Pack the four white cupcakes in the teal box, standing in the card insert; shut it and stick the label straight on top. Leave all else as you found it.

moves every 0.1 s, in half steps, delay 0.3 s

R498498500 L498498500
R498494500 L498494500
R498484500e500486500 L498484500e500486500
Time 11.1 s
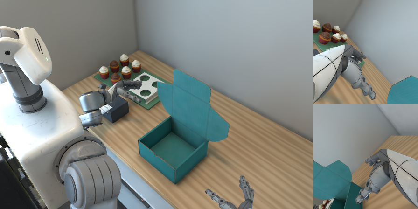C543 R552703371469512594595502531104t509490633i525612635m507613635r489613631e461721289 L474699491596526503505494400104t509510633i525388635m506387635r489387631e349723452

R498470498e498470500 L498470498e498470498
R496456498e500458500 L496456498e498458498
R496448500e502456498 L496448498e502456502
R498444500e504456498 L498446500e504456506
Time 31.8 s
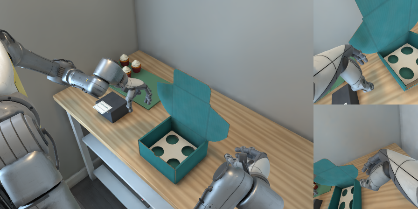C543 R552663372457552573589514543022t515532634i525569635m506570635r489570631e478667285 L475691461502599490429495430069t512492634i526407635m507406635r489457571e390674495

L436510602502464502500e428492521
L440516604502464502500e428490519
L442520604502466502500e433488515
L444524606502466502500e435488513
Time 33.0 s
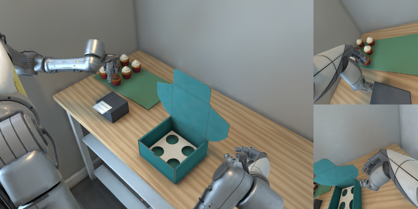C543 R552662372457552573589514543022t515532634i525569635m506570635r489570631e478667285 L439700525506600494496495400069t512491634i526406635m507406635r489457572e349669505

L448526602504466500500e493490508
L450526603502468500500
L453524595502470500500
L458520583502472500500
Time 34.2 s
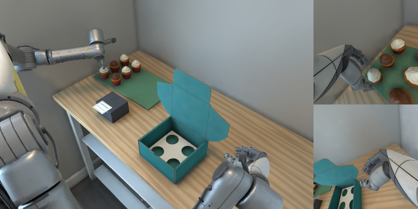C543 R552663372457552573589514543022t515532634i525569635m506570635r489570631e478667285 L417712571506600499545496411069t512491634i526406635m507406635r489457572e345664508

hold
L500500498
hold
L498498498
Le500494504
hold
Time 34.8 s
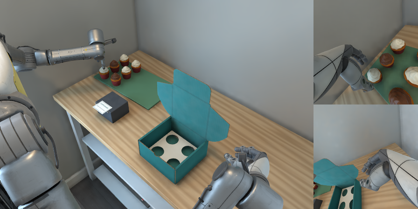C543 R552663372457552573589514543022t515532634i525569635m506570635r489570631e478667285 L417712571506600499545496411069t512491634i526406635m507406635r489457572e345664508

L498500500
L498508500
L500520500
L498536500
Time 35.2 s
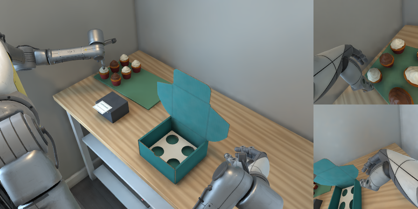C543 R552662372457552573589514543022t515532634i525569635m506570635r489570631e478667285 L417712571506600499545496411069t512491634i526406635m507406635r489457572e345664508

L498548500
L498548498
L498540498
L498530498
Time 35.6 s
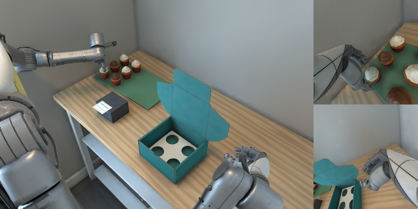C543 R552663372457552573589514543022t515532634i525569635m506570635r489570631e478667285 L417717571506600499545496411069t512491634i526406635m507406635r489457572e346665507

L498522498
L498510500
hold
hold
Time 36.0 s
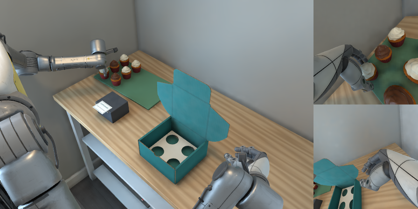C543 R552663372457552573589514543022t515532634i525569635m506570635r489570631e478667285 L417726571506600499545496411069t512491634i526406635m507406635r489457572e347668505

Li500502500m500502500
Lt501496500i500505500m500505500
Lt501493500i500508500m500508500
Lt502490500i500510500m500510500
Lt502490500i500510500m500507500
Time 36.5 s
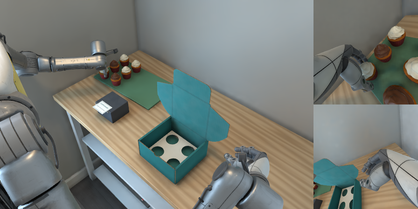C543 R552663372457552573589514543022t515532634i525569635m506570635r489570631e478667285 L417727571506600499545496411068t512491634i526407635m507407635r489457572e348669504

Lt501497500i500505500m500505500
Li499500500m500501500r500500499
Lt500495499i499501499m500502499r500500497
Lt500495499m500501499
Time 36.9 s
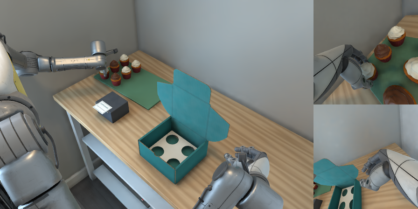C543 R552663372457552573589514543022t515532634i525569635m506570635r489570631e478667285 L417727571506600499545496411052t513484634i526416636m507416636r489457572e348669504

Lt500494499i500504500m500504499r500500497
Lt500494499r500500497
Lt500495500r500500497
Lt500495500r500499497
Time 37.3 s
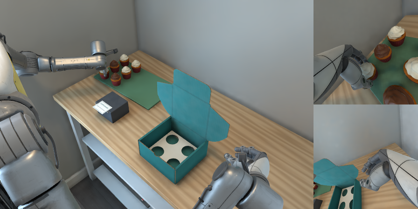C543 R552663372457552573589514543022t515532634i525569635m506570635r489570631e478667285 L417727571506600499545496411051t513483634i525416635m507416635r489457569e348669504

hold
L498488498500504500500
L500474496500508500500t500494499r500499499e489486511
L503452490500516500500t500493499i500503499m500503499e479476516
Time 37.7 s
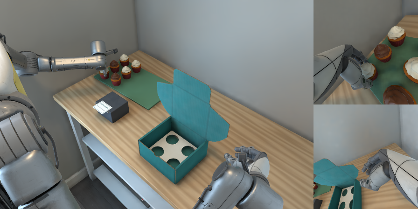C543 R552663372457552573589514543022t515532634i525569635m506570635r489570631e478667285 L417727571506600499545496411049t513483634i525417636m507418635r489456565e348669504

L507434481500524500500t500494499
L519426461500532500500t500494500
L531432440500536500500t500494500i500503500m500503500
L542444423500536500500t500494499
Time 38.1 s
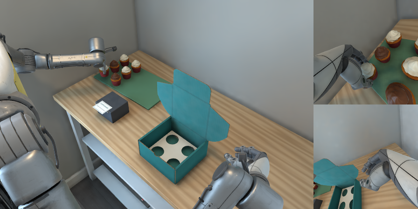C543 R552662372457552573589514543022t515532634i525569635m506570635r489570631e478667285 L418720570506600499537497407048t513482634i526418635m507418635r489455564e345666506

L549458411498536500500t499494499e498494506
L551466404498536500500t499495499e504496504
L551468404498536500500t499495499e512502503
L551468404498534500500t499495499e520506501
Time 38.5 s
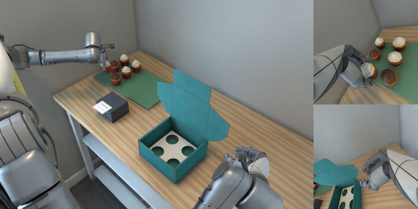C543 R552662372457552573589514543022t515532634i525569635m506570635r489570631e478667285 L425708556505600498513497401047t513481634i526418635m507418635r489455564e340662508

L551468402498534498500t499495500e528506502
L553468402498536498500t499495500e534506503
L553472402498536500500t499495500e540510501
L553476402498536500500t499494499i500504500m500504499e548512500
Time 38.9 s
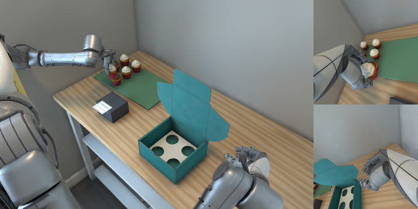C543 R552663372457552573589514543022t515532634i525569635m506570635r489570631e478667285 L436701536504600497487497401047t513481634i526418635m507419635r489455564e341662508

L554478400498536500500t499494499e552512500
L554480400498536500500t499494499e556512498
L554484400498536500500t499494499e561514494
L553486402498534500500t499494499e563514493
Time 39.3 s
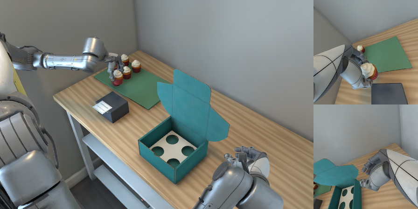C543 R552663372457552573589514543022t515532634i525569635m506570635r489570631e478667285 L446696518504600496465497406046t513481634i526419635m507419635r489455564e349664508

L554490400498534498500t499494499e567514489
L554492400498536498500t499494499e567512487
L552496400498536500500t499494499e569512483
L552498400498536500500t499494499e572510479
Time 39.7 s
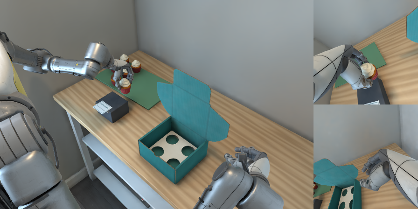C543 R552663372457552573589514543022t515532634i525569635m506570635r489570631e478667285 L459693495502600495440497420045t513481634i526419636m507420635r489455564e361667507

L551502402500536500500t499494499e572510477
L553506402500536498500t499494499e570508473
L551506402498534498500t499494500e570506471
L551506402498534500500t499494500e570502469
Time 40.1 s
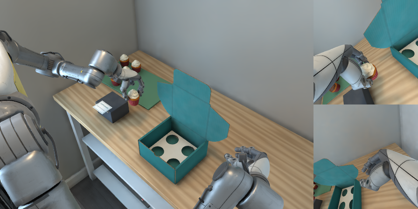C543 R552663372457552573589514543022t515532634i525569635m506570635r489570631e478667285 L470692473500600494421496438045t513481634i526420636m507420635r489455564e376670504

L551508402498534500500t498494499e571500467
L551510402498536500500t498494499e569498465
L549514405498536498500t498494499e565498467
L540520421498532498500t498495499e548498472
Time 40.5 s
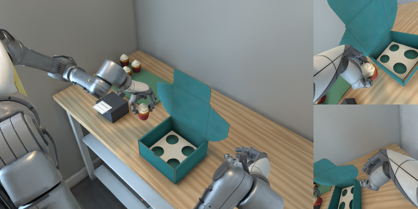C543 R552663372457552573589514543022t515532634i525569635m506570635r489570631e478667285 L482694453498600495408496460045t513481634i526420636m507420635r489455564e391671498

L530528442498528498500t498495499
L516528467498520500500t498494499
L503524488498512500500t498494499
L498512500t498494499
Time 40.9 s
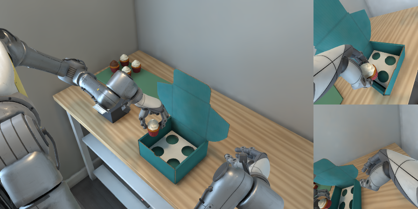C543 R552663372457552573589514543022t515532634i525569635m506570635r489570631e478667285 L492698434497600495401496484045t513481634i526420636m507420635r489455564e404671491

Lt498494499
L498498502498500498500t498495499
Lt498495499
Lt498495500
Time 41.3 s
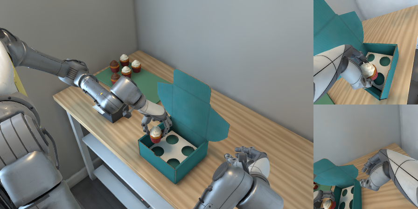C543 R552663372457552573589514543022t515532634i525569635m506570635r489570631e478667285 L494702431497600495400496492045t513481634i526420636m507420635r489455564e405671490

Lt498494500
Lt498494499m500502500
Lt498494499
L496498502t498494499
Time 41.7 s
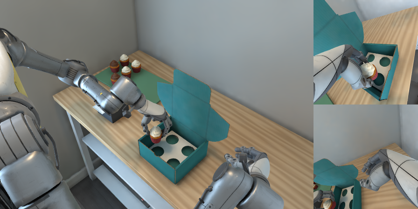C543 R552663372457552573589514543022t515532634i525569635m506570635r489570631e478667285 L494702431497600494400497492045t513481634i526420636m507420635r489455564e405671490

Lt498495499
Lt498495499m500503499
Lt498495499
Lt498494499
L498502502t498494499
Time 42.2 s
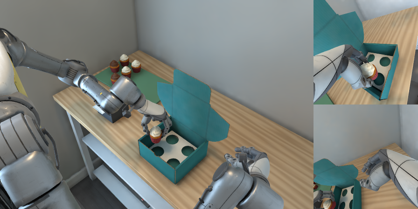C543 R552663372457552573589514543022t515532634i525569635m506570635r489570631e478667285 L494702431497600494400497492045t513481634i526420636m507420636r489455564e404671490

L500508504t498494499
L502524504t498494499
L502542502t498495499
L500556502t498495499
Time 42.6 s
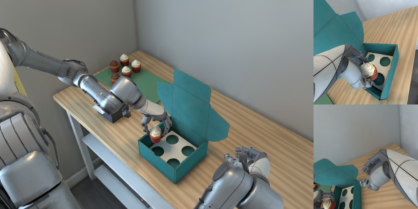C543 R552663372457552573589514543022t515532634i525569635m506570635r489570631e478667285 L494703431497600494400497492045t513481634i526420636m507420635r489455564e404671490

L498564502t498495499
L498564500t498494500e487514489
L496558500t498494500
L496546500t498494499
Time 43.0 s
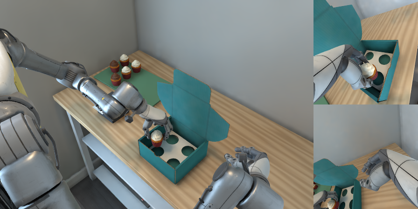C543 R552663372457552573589514543022t515532634i525569635m506570635r489570631e478667285 L495711432497600494400496492045t513481634i526420636m507420635r489455564e402674488

L498534500t498494499
L498526500t498495499
L496520502t498495499
L496512502t499497500i500501500m500501500
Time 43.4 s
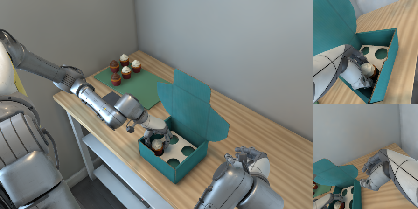C543 R552663372457552573589514543022t515532634i525569635m506570635r489570631e478667285 L494723432497600494400496492045t513481634i526420636m507420635r489455564e399677486

Lt500499500i500499500m500500501
L498500500t500501500m500499500
Li500499500
Lt500501500i500499500m500499499
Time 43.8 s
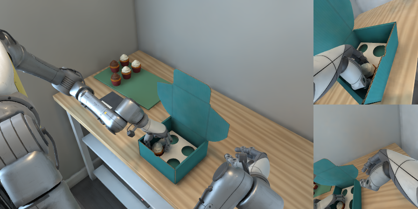C543 R552663372457552573589514543022t515532634i525569635m506570635r489570631e478667285 L495728432497600494400497492045t513481634i526420636m507420635r489455564e398678484

Lt500501500i500499500m500499500
Lt499505500i500495500m500495500
Lt499507500i500491500m500492500r500501504
Lm500493500r500501505
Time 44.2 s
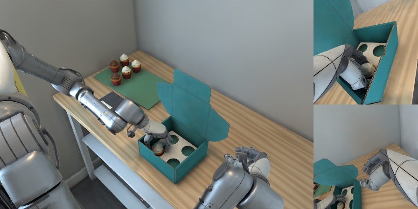C543 R552663372457552573589514543022t515532634i525569635m506570635r489570631e478667285 L495729432497600494400497492048t513482634i526418636m507419635r489455564e398678484

Lt500502500r500501505
Lr500501504
hold
hold
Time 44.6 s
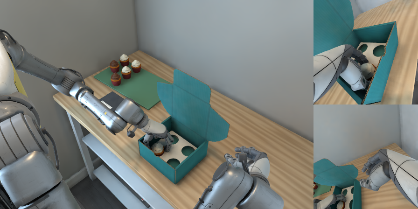C543 R552663372457552573589514543022t515532634i525569635m506570635r489570631e478667285 L495729432497600494400497492062t512489634i526410636m507411635r489456567e398678484

hold
L498486502500496500500
L496472502500492500500
L496448502498486500500
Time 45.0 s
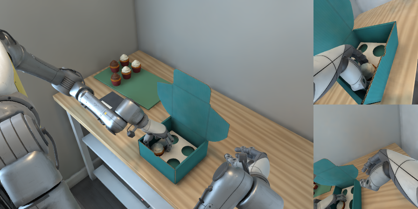C543 R552663372457552573589514543022t515532634i525569635m506570635r489570631e478667285 L495729432497600494400497492063t512489634i526409636m507410635r489457571e398678484

L494426506496480498500t500502500i500499500m500498500e510494503
L481410519494472498500t500503500i500497500m500496500e501494508
L463410537494466498500e487500511
L444430558496462498500e460504519
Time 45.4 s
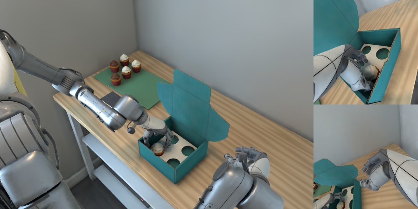C543 R552663372457552573589514543022t515532634i525569635m506570635r489570631e478667285 L494721432498600493401497484063t512489634i526409636m507410635r489457571e398678484

L428454575496464498500e436506525
L420472584496466498500e420506530
L417480588496466498500e412504530
L421484590496468498500e412500528
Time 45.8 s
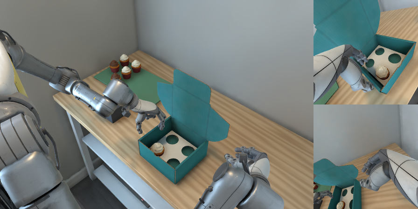C543 R552663372457552573589514543022t515532634i525569635m506570635r489570631e478667285 L486705441503599489408498461069t512491634i526406636m507406635r489457571e394678487

L425486593496468496500e410496525
L429490595496466496500e412492524
L432494599498466496500e414486522
L440498606498466496500e420482518
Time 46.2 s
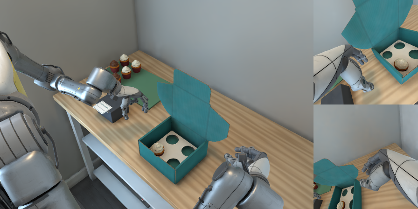C543 R552663372457552573589514543022t515532634i525569635m506570635r489570631e478667285 L470701459508599487420499440069t512491634i526406636m507406635r489457571e375679493

L450502611498466496500e429480515
L458504611498466496500e439480511
L464508612498466496500e449482510
L472510612500466494500e461484507
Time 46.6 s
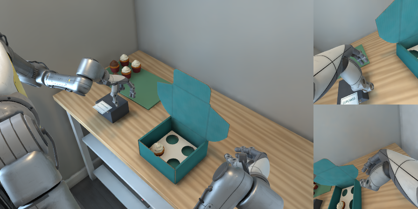C543 R552663372457552573589514543022t515532634i525569635m506570635r489570631e478667285 L458699480515598487437499422069t512491634i526406636m507406635r489457571e356677497

L478512613500466494500e473488506
L483516615500466494500e486490505
L490518614500466494500e496496504
L492518614502468494500e506498504
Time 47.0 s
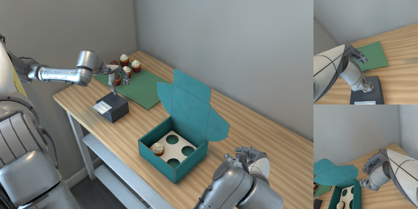C543 R552663372457552573589514543022t515532634i525569635m506570635r489570631e478667285 L452701501521597489455499411069t512491634i526406636m507406635r489457571e345673500

L494518614502468494500e514498505
L494518614500468494500e522500506
L496518614500468494500e528500506
L494520612500468494500e533500509
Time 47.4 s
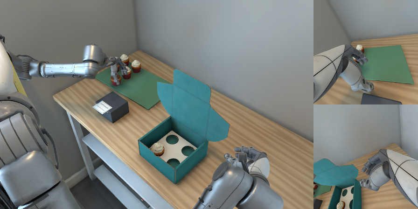C543 R552663372457552573589514543022t515532634i525569635m506570635r489570631e478667285 L450705528527596495480500402069t512491634i526406636m507406635r489457571e342671501

L496518610502468494500e539500509
L495518598502470494500e541500509
L496514582502474496500
L498508558502482496500
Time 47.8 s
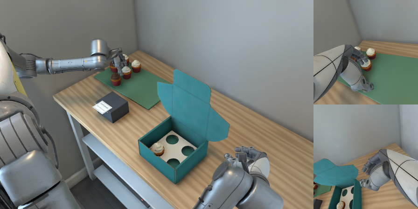C543 R552663372457552573589514543022t515532634i525569635m506570635r489570631e478667285 L449709553531595501503500400069t512491634i526406636m507406635r489457571e347670502

L499504536502490498500
L499502516
L500500504500498500500
hold
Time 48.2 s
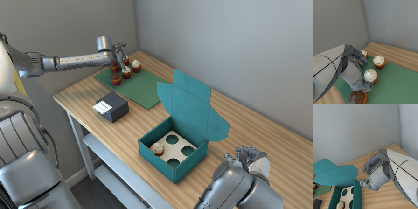C543 R552663372457552573589514543022t515532634i525569635m506570635r489570631e478667285 L448712569534594506519500402069t512491634i526406636m507406635r489457571e354670504

hold
hold
hold
L498498498
hold
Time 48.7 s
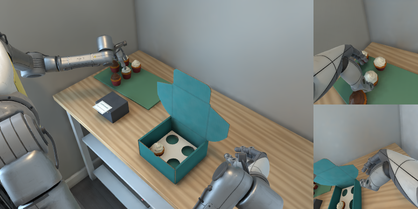C543 R552663372457552573589514543022t515532634i525569635m506570635r489570631e478667285 L449712570533594507520500402069t512491634i526406636m507406635r489457571e355670504

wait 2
L498508498
L498520498
L498538498
L498548500
L498548498
